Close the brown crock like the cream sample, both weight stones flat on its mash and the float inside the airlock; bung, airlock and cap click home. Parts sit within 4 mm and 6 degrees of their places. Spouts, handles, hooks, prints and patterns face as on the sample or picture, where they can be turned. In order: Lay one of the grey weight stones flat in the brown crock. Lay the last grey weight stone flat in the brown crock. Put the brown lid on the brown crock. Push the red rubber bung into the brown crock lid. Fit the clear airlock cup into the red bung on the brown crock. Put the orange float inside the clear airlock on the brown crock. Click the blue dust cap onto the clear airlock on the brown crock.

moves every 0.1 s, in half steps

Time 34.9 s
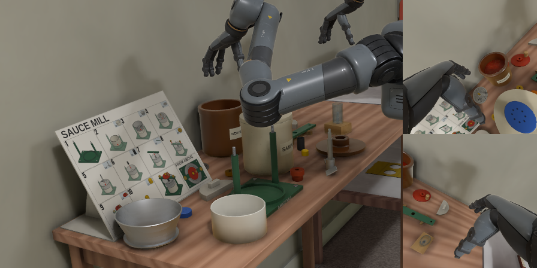C516 R606583782500600500432500573096t517487622i529606624m506607625r482607621e709557752 L509585696500600501567500426096t517513622i529394623m506393625r482393621e524585600

hold
Lm500502500
Lm500519499r501511502
Lm500544486r504542495
Li500501500m500555464r505563468
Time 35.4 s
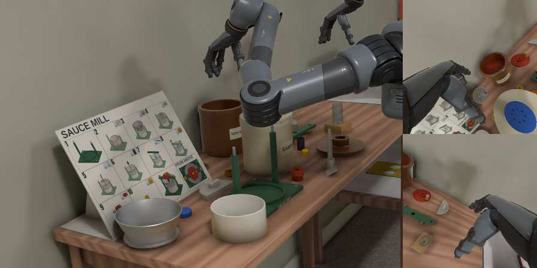C516 R606583782500600500432500573096t517487622i529606624m506607625r482607621e709557752 L509585696500600500567500426085t517513622i529394624m506427617r485423620e524585600

Lm500541458r504551450
Lm500518470r501523457
hold
Lm500501494r500501493
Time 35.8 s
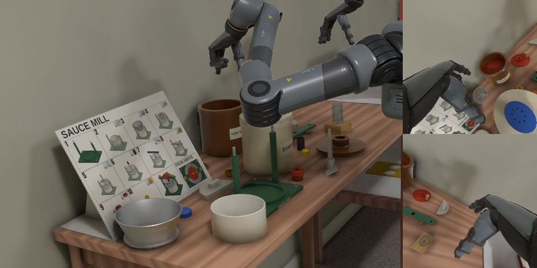C516 R606583782500600500432500573096t517487622i529606624m506607625r482607621e709557752 L509585696500600501567500426071t517513622i529395624m506456579r487461571e524585600

Li500501501m500500495r500499495
L499506494501506502500t500494502i499511502
L494518483501514502500t500489502i498516502
L489532469504528502500t500488501i499513500
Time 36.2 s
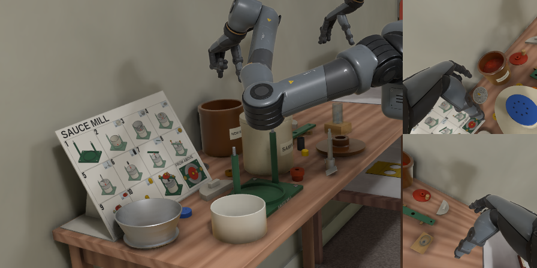C516 R606583782500600500432500573096t517487622i529606624m506607625r482607621e709557752 L509587694499600501561502421056t517505624i528408626m506456575r487460567e525586597

L483548456508540505500t500488500i499509499
L479558450507546508500t500490500i499509500
L477558446505548509500t500489500i500505500
L478558448505548509500t500495500i500504500
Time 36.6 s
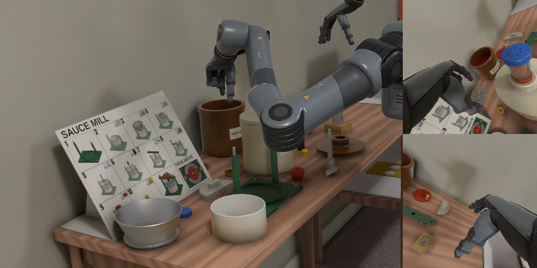C516 R606583782500600500432500573096t517487622i529606624m506607625r482607621e709557752 L504599683495600507531509405038t517492624i527417625m506456575r487460567e533595582

L479560450505548509500t500497500i500502500
L480560447504550511500t500502500i500501500
L478558448503550512500t500495500i500506500m500500499r500500499
L478558448503548512500t500499500i500501500m500500499r500501500
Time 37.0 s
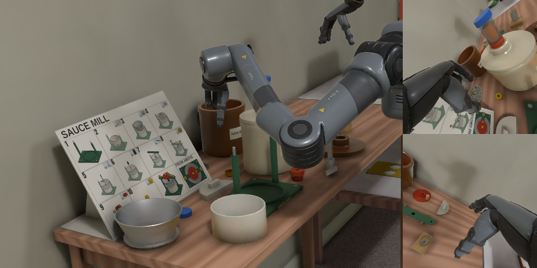C516 R606583782500600500432500573096t517487622i529606624m506607625r482607621e709557752 L499612672490599514494513401034t517489624i526421625m506456575r487460566e542603574

L478558448503548512500t500498500i500503500r500501500
L478558448501548513500i500497500m500500501r500500501
L478558448499548514500
L479558450499548514500
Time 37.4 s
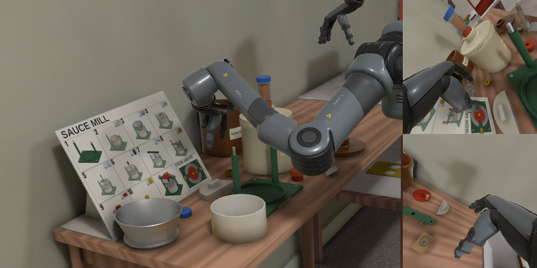C516 R606583782500600500432500573096t517487622i529606624m506607625r482607621e709557752 L494625661486597519458512410034t517489624i527419625m506456575r487460567e547606571

L481552453499544514500r500500499
L485540463500534512500
L490528476500522507500
L494516487499512505500
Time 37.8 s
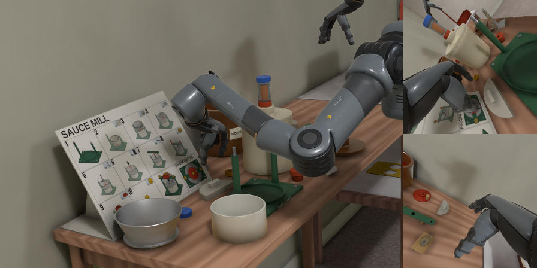C516 R606583782500600500432500573096t517487622i529606624m506607625r482607621e709557752 L491633654484596523438508422035t517489624i527419625m506456575r487460566e547607571

hold
hold
L500498500500500500500
hold
L500500500
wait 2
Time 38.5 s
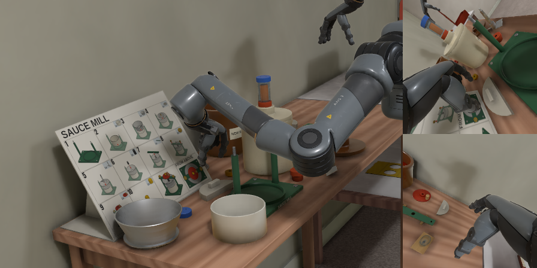C516 R606583782500600500432500573096t517487622i529606624m506607625r482607621e709557752 L491633654483596523438508422035t517489624i527419625m506456575r487460566e547607571

L500504500
L500522500
L500542500
L500556500
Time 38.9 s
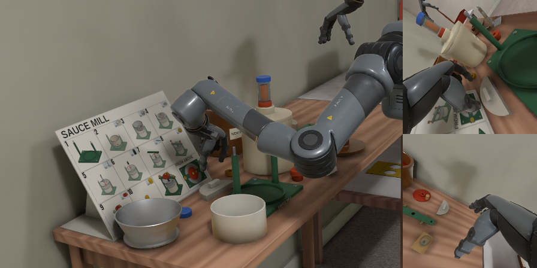C516 R606583782500600500432500573096t517487622i529606624m506607625r482607621e709557752 L491638654483596523437508422035t517489624i527419625m506456575r487460566e548608571

L500560500
L500550500
L500534500
L500516500
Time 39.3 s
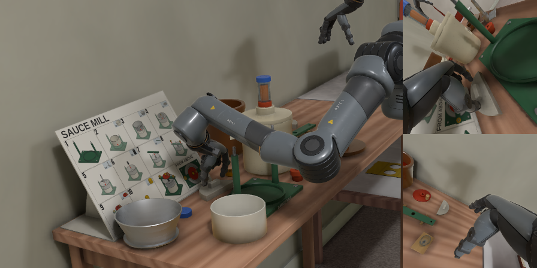C516 R606583782500600500432500573096t517487622i529606624m506607625r482607621e709557752 L491648654483596523438508422035t517489624i527419625m506456575r487460566e550611572

hold
hold
hold
L500500500t500495500i500505500
L500502500
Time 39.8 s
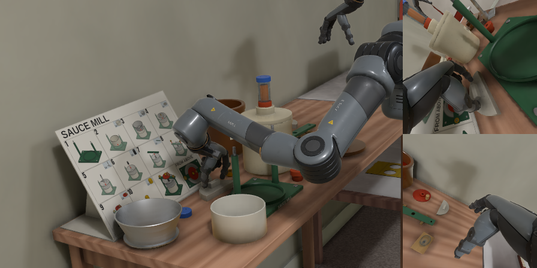C516 R606583782500600500432500573096t517487622i529606624m506607625r482607621e709557752 L491649654483596523438507422031t517486624i526421625m506456575r487460566e550612572

Li500505500
Lt500496500i500505500
Li500505500
Lt500496500i500505500
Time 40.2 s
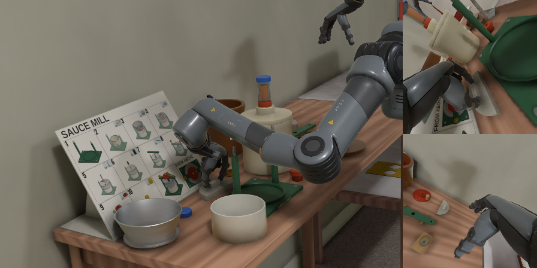C516 R606583782500600500432500573096t517487622i529606624m506607625r482607621e709557752 L491649654483596523438507422024t517482624i526427625m506456575r487460566e550612572

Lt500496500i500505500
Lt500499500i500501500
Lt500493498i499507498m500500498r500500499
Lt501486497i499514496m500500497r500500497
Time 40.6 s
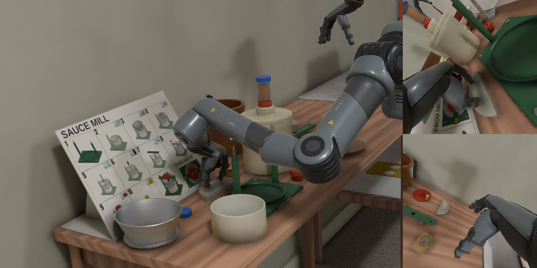C516 R606583782500600500432500573096t517487622i529606624m506607625r482607621e709557752 L491649654483596523438507422022t517481624i526429625m506456574r487460566e550612572

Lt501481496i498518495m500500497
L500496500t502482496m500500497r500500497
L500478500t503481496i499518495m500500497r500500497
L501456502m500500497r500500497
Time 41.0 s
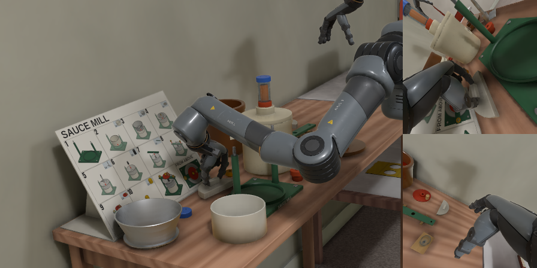C516 R606583782500600500432500573096t517487622i529606624m506607625r482607621e709557752 L491647654483596523437508422020t516480623i526430625m506456570r487460562e550611572

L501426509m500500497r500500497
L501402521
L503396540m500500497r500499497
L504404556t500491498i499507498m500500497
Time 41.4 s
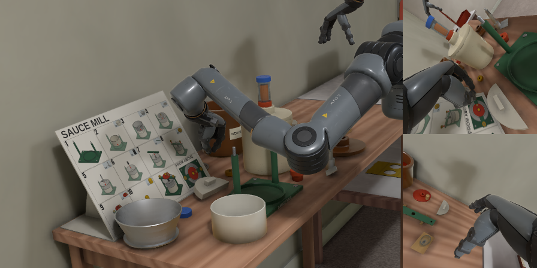C516 R606583782500600500432500573096t517487622i529606624m506607625r482607621e709557752 L492627660483596523437507422000t519462620i524447620m506456567r487459558e545606574

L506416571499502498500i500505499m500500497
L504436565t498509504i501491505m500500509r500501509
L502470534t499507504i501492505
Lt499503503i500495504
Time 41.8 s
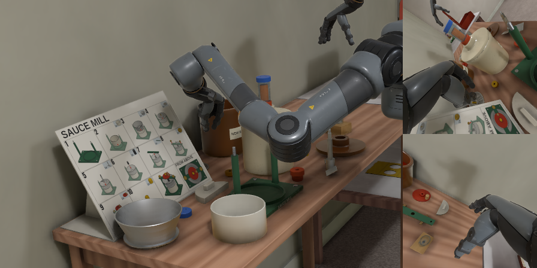C516 R606583782500600500432500573096t517487622i529606624m506607625r482607621e709557752 L492616671484596522437507423003t517468623i525441625m506456574r487460566e537602582

Lt500497501i500502501
L499500498500500500500t500494500i500505500
Lt500494500i499506500
L500502500t500503500i500497500
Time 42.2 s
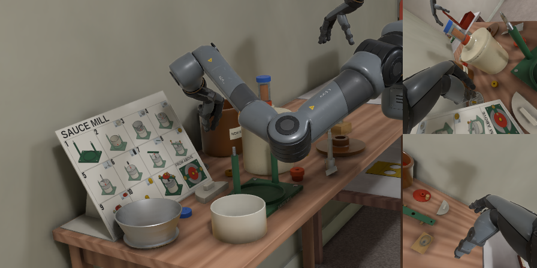C516 R606583782500600500432500573096t517487622i529606624m506607625r482607621e709557752 L492616670484596522437507423000t517462624i524446625m506456575r487460567e537601582

L499512487500498500500t500510500i501490500
L494524471500494500500t500516500i502484500
L489542451500490500500t500518500i502482500
L485556437501488502500t500517500i502483500
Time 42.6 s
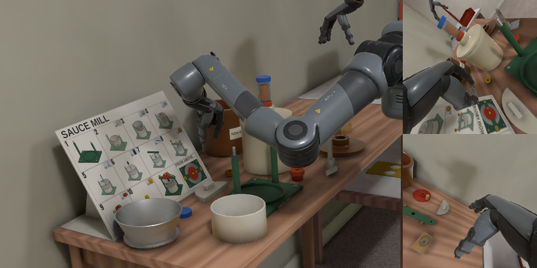C516 R606583782500600500432500573096t517487622i529606624m506607625r482607621e709557752 L490623663482596521441507419021t517480624i526427625m506456575r487460567e540604577

L483558433501486502500
L486550441500488500500
L489536458500492500500
L493524474500494500500
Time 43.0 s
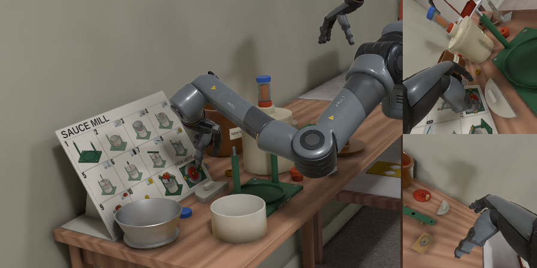C516 R606583782500600500432500573096t517487622i529606624m506607625r482607621e709557752 L487633651481596521448508415034t517488624i527419625m506456575r487460567e548607570

L497512488t500501500
L500504496
hold
hold
hold
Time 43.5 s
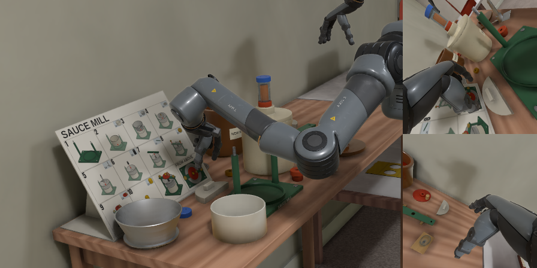C516 R606583782500600500432500573096t517487622i529606624m506607625r482607621e709557752 L487634650480596520448508415035t517489624i527419625m506456575r487460567e549608570

L501522502
L499546503500498500500
L498562501
L500562500
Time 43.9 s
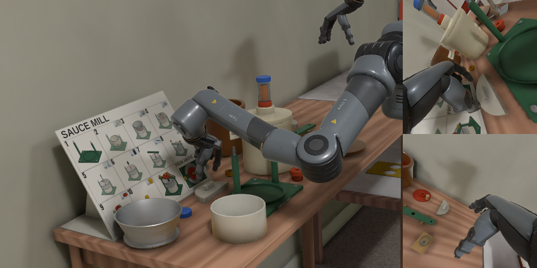C516 R606583782500600500432500573096t517487622i529606624m506607625r482607621e709557752 L487644651480596520449508414035t517489624i527419625m506456575r487460567e551610570

L502550499
L503532501
L500516500
hold
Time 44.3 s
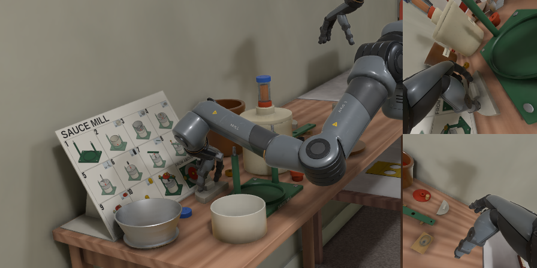C516 R606583782500600500432500573096t517487622i529606624m506607625r482607621e709557752 L487650651480596520449507414035t517489624i527419625m506456575r487460567e553613571

L500500500
hold
Lt500497500i500503500
L500500500t500495500i499505500
L500502500
Lt500496500i499506500
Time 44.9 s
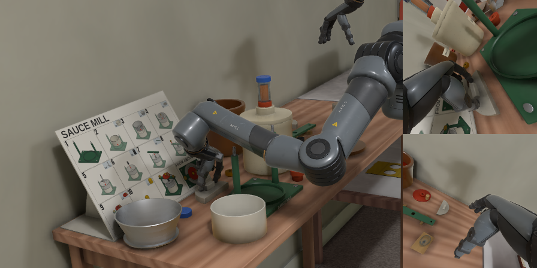C516 R606583782500600500432500573096t517487622i529606624m506607625r482607621e709557752 L487650651480596520449507414028t517484624i526424625m506456575r487460567e553613571

Lt500496500i499506500
Lt500496500i499506500
Lt500496500i500502500
Lt500499499i500503499
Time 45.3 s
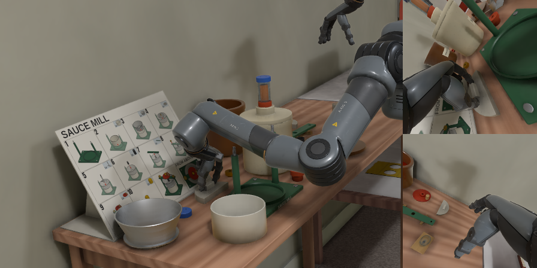C516 R606583782500600500432500573096t517487622i529606624m506607625r482607621e709557752 L487650651480596520449507414023t517482624i526428626m506456575r487460567e553613571

Lt501491498i499511497m500500498r500500499
Lt501482496i498519494m500500497r500500497
Lt502476494i498524492m500500497
Li498522493m500500497r500500497
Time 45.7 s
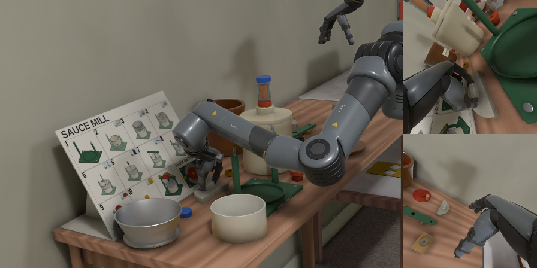C516 R606583782500600500432500573096t517487622i529606624m506607625r482607621e709557752 L487651651480596520449507414020t515480623i526431624m506456572r487460564e553613571

L500494500i498522493m500500497r500500497
L500476500t505477495m500500497r500500497
L501452502m500500497r500500497
L500422504
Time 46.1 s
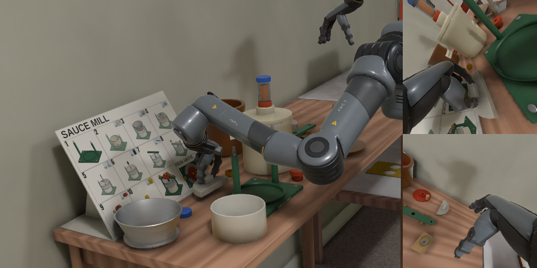C516 R606583782500600500432500573096t517487622i529606624m506607625r482607621e709557752 L487644651480596520449508414020t515480623i526431625m506456568r487460560e552612570

L503398512m500500497r500499497
L505390535500502500500
L506398557500504500500m500500497r500499498
L508408575500506500500
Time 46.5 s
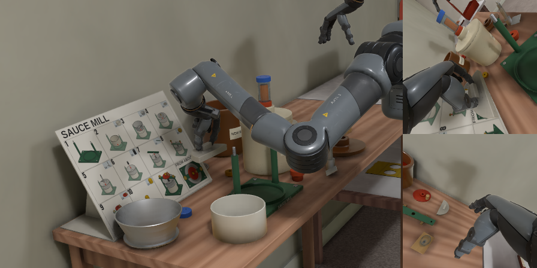C516 R606583782500600500432500573096t517487622i529606624m506607625r482607621e709557752 L488621660480596520447507415020t515480623i526431625m506456565r487459558e544605573

L509416585500506500500
L510426594500506500500t506476495m500499499r500499499
L511438600500506500500
L512456609502506499500
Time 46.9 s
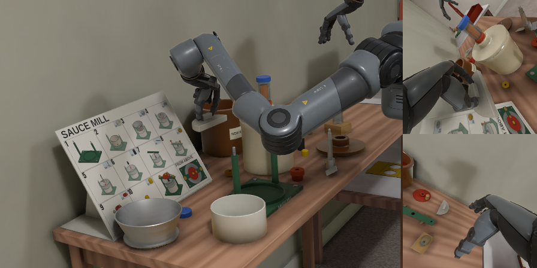C516 R606583782500600500432500573096t517487622i529606624m506607625r482607621e709557752 L490607681482596521443507418021t516480624i526431625m506455564r487458557e533598587

L514474616502508499500
L513488618503508501500
L513494618503506501500
L514498620501508502500
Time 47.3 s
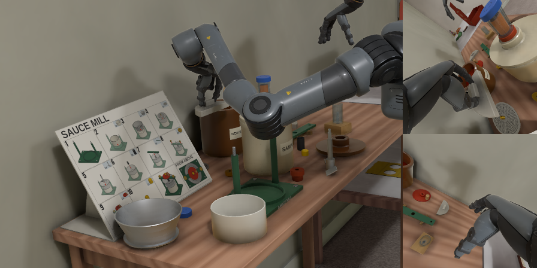C516 R606583782500600500432500573096t517487622i529606624m506607625r482607621e709557752 L493604706483596522439507421021t516480624i526430625m506455564r487458557e526595607

L515498617501508502500
L515498622503508501500
L514500620503508501500
L514500613503506501500
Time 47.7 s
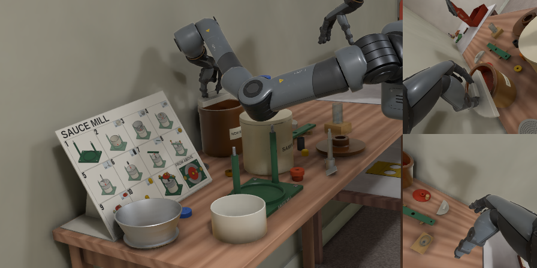C516 R606583782500600500432500573096t517487622i529606624m506607625r482607621e709557752 L495604732485596523434507425021t516480624i526430625m506455564r487458557e526590631

L511502600501506502500
L509504574
L507504547503502501500
L502504520503502501500
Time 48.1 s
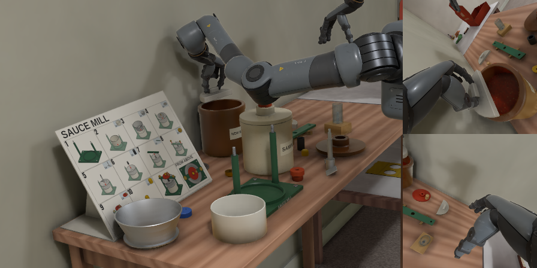C516 R606583782500600500432500573096t517487622i529606624m506607625r482607621e709557752 L497605746485596523432507427021t516480624i526430625m506455564r487458557e529584646

hold
hold
hold
hold
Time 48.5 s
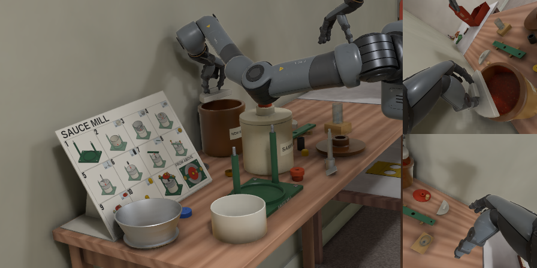C516 R606583782500600500432500573096t517487622i529606624m506607625r482607621e709557752 L497605746485596524432507427021t516480624i526430625m506455564r487458557e530584647

L505512504497494499500
L507528508497488499500
L505540504498492501500
L503544501
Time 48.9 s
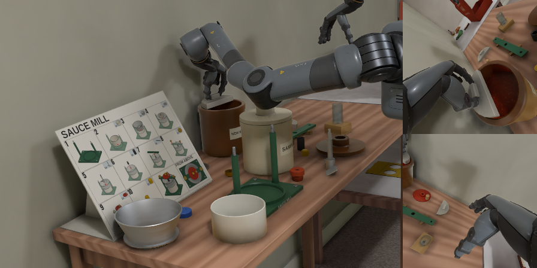C516 R606583782500600500432500573096t517487622i529606624m506607625r482607621e709557752 L497612747484596522436506423021t516480624i526430625m506455564r487458557e530587646

L502544499
L502544499
L502544499
L500542500
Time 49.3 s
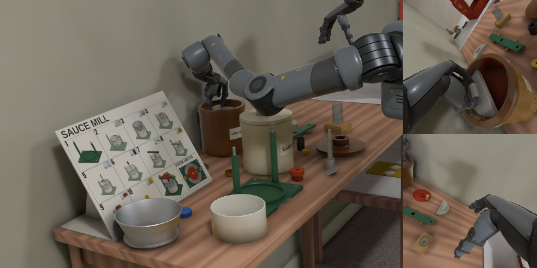C516 R606583782500600500432500573096t517487622i529606624m506607625r482607621e709557752 L498622747484596522436506424021t516480624i526430625m506455564r487458557e531592646

L499532498
L502518499
L502508499
hold
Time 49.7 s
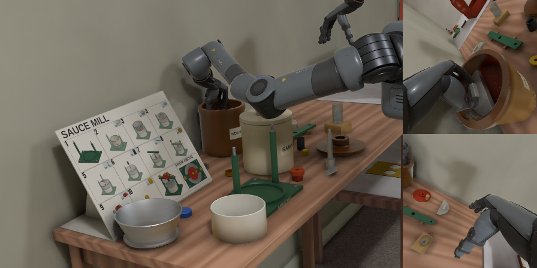C516 R606583782500600500432500573096t517487622i529606624m506607625r482607621e709557752 L498625747483596522436506424021t516480624i526430625m506455564r487458557e532594645

hold
L500504500
Lt504482496i498517495
L500502500t501494499i499506499
L500500500t500501500i500499500
Lt500501500i500499500
Lt500501500i500498500
Lt500502500i500498500
Lt501504500i501496500m500500502r500501502
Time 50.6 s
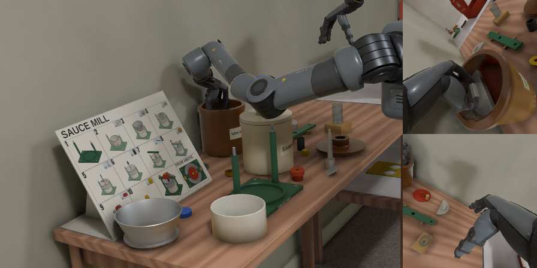C516 R606583782500600500432500573096t517487622i529606624m506607625r482607621e709557752 L498625747484596522436506424025t515483624i526428625m506455564r487458557e532594645

Lt501503500i500496500m500501505r500501505
Lt501501500m500502507r500502506
Lm500501507r500501506
Lt500499500m500500506r500500505
